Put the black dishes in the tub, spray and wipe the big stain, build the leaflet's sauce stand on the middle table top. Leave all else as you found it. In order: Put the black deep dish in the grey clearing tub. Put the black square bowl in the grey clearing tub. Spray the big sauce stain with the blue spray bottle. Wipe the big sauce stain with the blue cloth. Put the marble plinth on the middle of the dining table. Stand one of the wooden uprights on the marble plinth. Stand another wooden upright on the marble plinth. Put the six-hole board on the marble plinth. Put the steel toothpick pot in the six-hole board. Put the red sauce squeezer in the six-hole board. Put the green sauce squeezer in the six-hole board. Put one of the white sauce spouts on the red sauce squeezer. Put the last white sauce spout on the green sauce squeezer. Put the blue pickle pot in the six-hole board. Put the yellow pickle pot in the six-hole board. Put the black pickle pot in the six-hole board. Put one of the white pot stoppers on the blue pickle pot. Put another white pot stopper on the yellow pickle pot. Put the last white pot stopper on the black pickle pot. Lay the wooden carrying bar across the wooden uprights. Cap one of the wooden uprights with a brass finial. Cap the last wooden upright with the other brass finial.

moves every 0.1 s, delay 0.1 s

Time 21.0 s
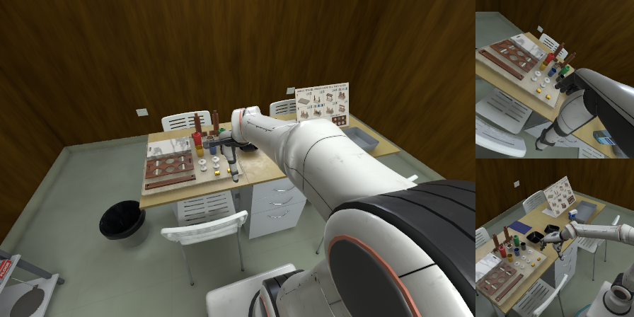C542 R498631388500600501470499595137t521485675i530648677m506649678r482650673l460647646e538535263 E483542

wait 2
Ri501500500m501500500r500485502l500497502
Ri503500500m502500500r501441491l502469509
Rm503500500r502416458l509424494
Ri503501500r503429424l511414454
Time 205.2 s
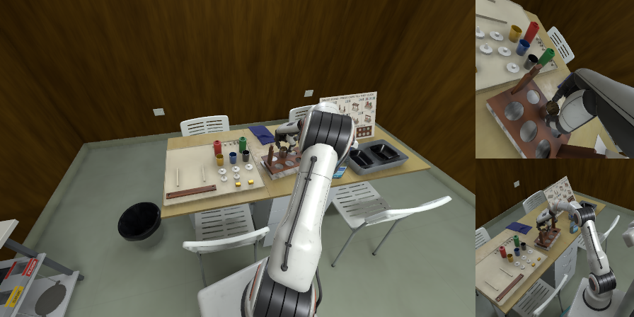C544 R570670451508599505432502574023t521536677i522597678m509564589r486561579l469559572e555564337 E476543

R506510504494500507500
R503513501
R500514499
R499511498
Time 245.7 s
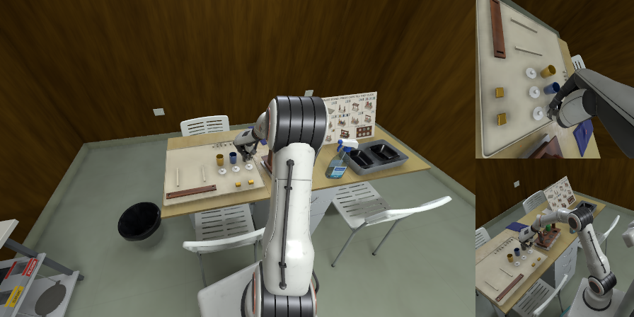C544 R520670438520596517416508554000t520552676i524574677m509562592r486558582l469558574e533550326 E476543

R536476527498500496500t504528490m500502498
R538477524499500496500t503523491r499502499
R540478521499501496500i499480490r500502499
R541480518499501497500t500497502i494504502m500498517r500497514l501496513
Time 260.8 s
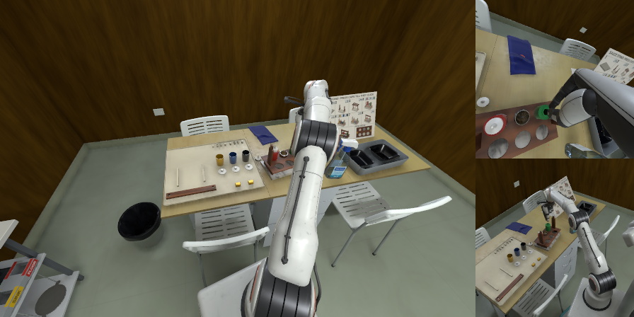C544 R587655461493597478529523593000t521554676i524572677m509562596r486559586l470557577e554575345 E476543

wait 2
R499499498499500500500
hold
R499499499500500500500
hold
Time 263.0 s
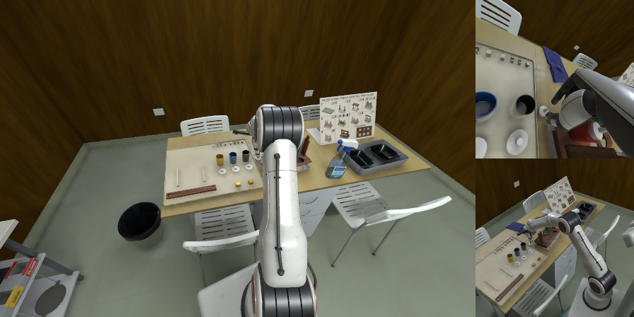C544 R537683459507600498532500595012t521543677i522590678m509562605r486557593l470556585e529562340 E476543

hold
hold
hold
R501499499
hold
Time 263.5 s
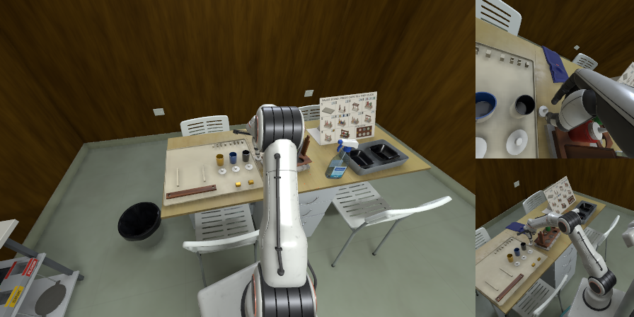C544 R537682459506600498532500595012t521543677i522590678m509562605r486557593l470556585e529562340 E476543

hold
hold
R500508500
R499517500
R499520500
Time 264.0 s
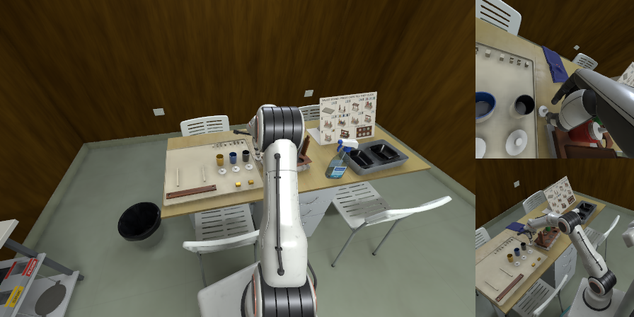C544 R537684459506600498532500595012t521543677i522590678m509562605r486557593l470556585e529563340 E476543

R500515500
R500508500
R500502499
hold
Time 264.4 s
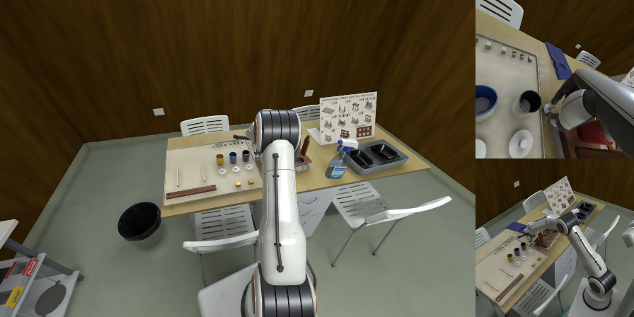C544 R537691459506600498532500595012t521543677i522590678m509562605r486557593l470556585e529567343 E476543

hold
R499499499t500503500i500499500
Rt500505500i500496500
Rt500505500
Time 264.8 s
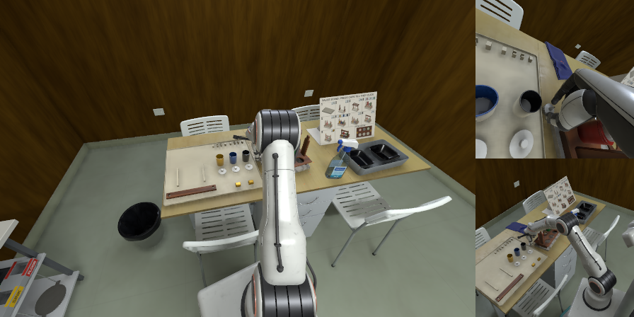C544 R537691459506600498532500595011t521544677i522589678m509562605r486557593l470556585e529566343 E476543

Rt500505500i500496500
Rt500505500i500496500
Rt500505500
Rt500505500i501496500
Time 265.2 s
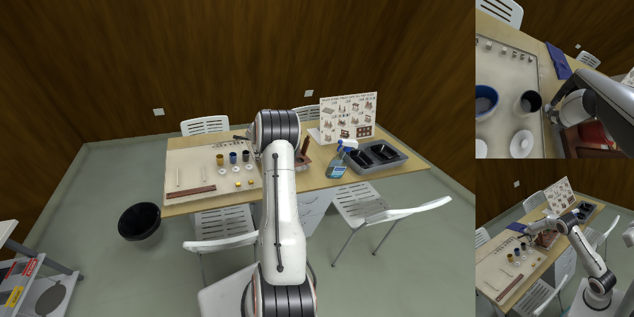C544 R537691459506600498532500595002t522550677i522584678m509562605r486557593l470556585e529566343 E476543

Rt500505500i501496500
Rt499505500i500498500
Rt500505498i500495498l500500499
Rt501510496i502489496m500500496r500501496l500500496
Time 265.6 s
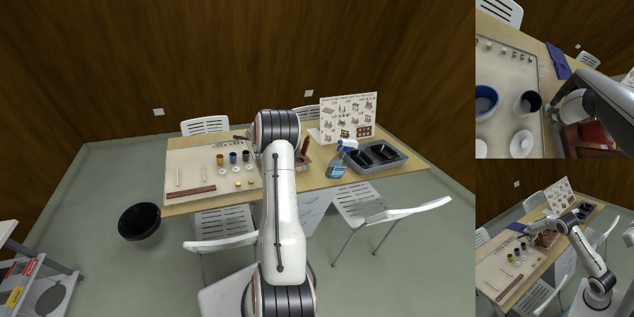C544 R537691459506600498532500595000t521554677i522583679m509562605r486557593l470556585e529566343 E476543

Rt502515494i503483494r500500496l501500496
R500498499t502514495i502486495m500500495r500500496l501501496
R500487499t502515495i502485495m500500495r500500496l501501496
R503474500r500501496
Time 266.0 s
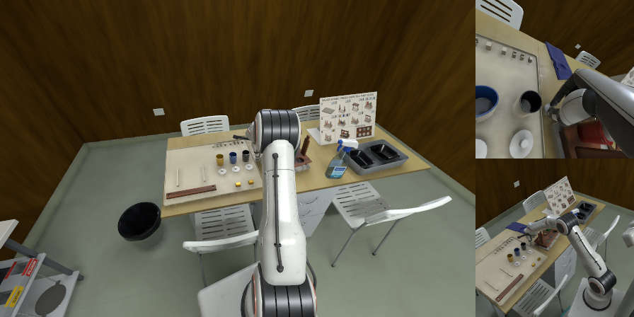C544 R537690459506600498532500595000t521555676i523580678m509562600r486557589l470556580e529566343 E476543

R513466502499500500500m500500496r500501496l501501497
R524465504m500500496r500501496l500501497
R531465505498500501500
R534465504497500502500m500500496r500501496l500501497
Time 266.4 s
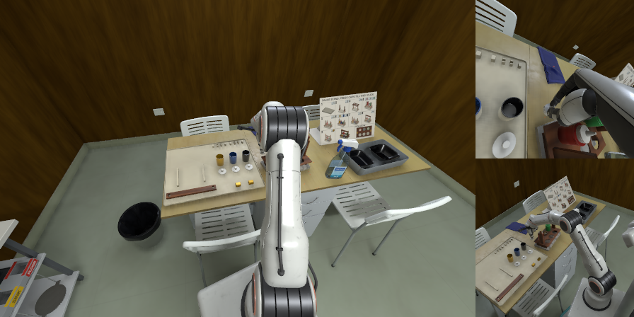C544 R544676461507600497532501595000t521555676i523580678m509563595r486558584l470558576e531562339 E476543

R535467504497500501500m500500496l500501497
R536468504496500501500
R537471502495500502500t503516494i502487495m500501497r499502498
R540473500494499502500
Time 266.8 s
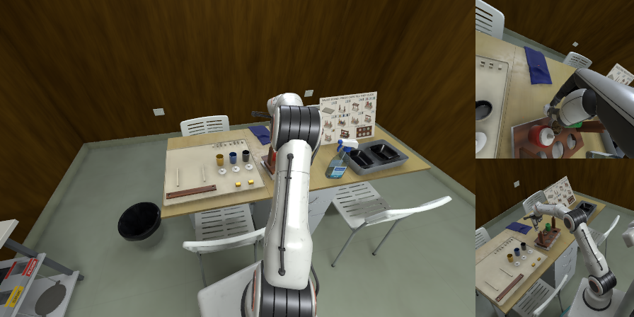C544 R560662462504600491532507595000t521555676i523580678m510563591r486558581l469559573e538561338 E476543

R542477497493499502500
R543481495492499502500
R543484495492499502500
R538487497494500502500
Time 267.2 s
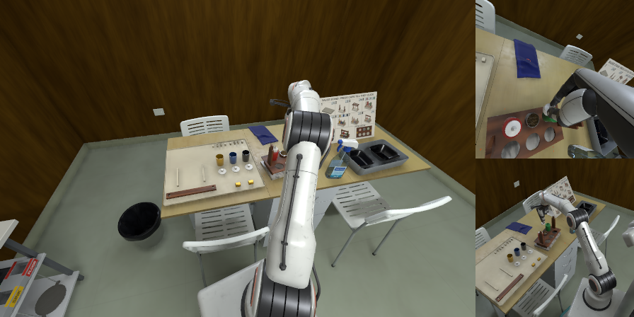C544 R578653461501598480530518594000t521555676i523580677m510564590r485560580l469559573e546566341 E476543

R524499498496500501500
R508511498
R500510498
R499502499
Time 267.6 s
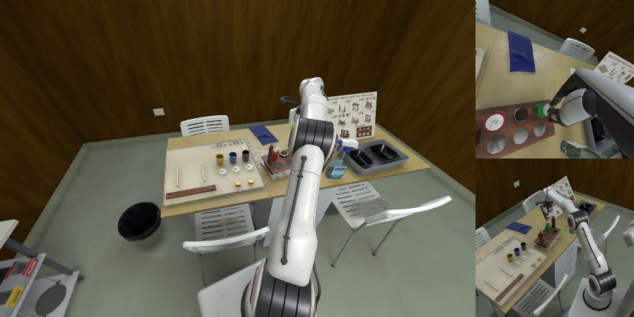C544 R587654460499597475529524593000t521555676i523580677m510564590r485560580l469559573e552574345 E476543

hold
hold
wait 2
R499499498
hold
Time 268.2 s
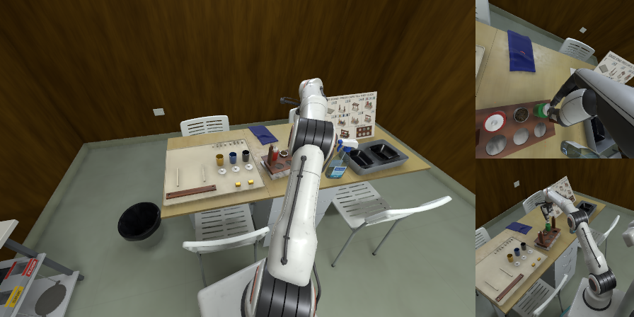C544 R587654460500597475529524593000t521555676i523580678m510564589r485560580l469559573e552574345 E476543

hold
R499498499
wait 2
R502504499504500502500
R504509499507500503500
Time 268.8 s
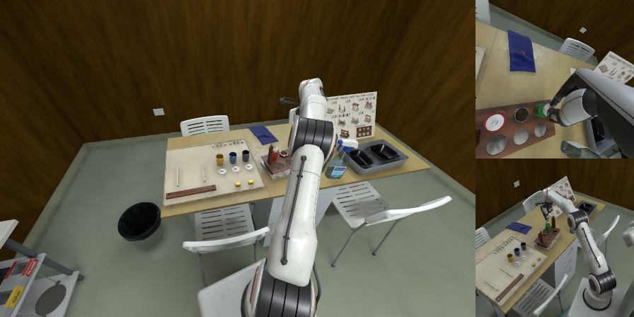C544 R587654460500597475529524593000t521554676i523580678m510564589r485560580l469559573e552574345 E476543

R504508497
R501504497502500501500t504516495r500502499
R499501497
R499501496
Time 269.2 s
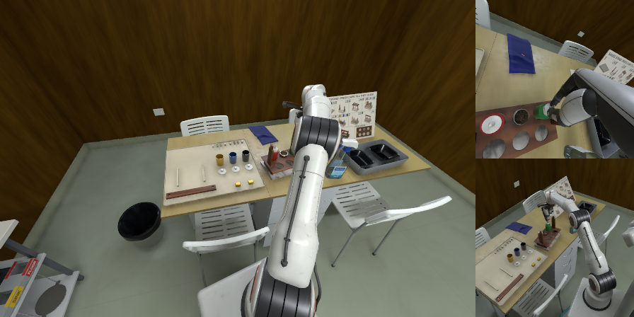C544 R588658460497598481528519594000t521554676i523580678m510564589r485560580l469559573e553571343 E476543

R499500496
R499500497
R498500496504500499500
R498501494508500498500
